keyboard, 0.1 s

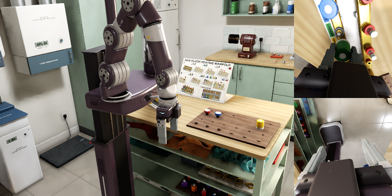R 53 489 856, 0 100 0, -48 0 -88, 94. L -2 592 1867, 0 100 -1, 100 0 5, 39. Base. Camera 759, -2 37 93, 100 6 0

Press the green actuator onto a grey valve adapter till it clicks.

L> a4 f10 w3 q1 x10
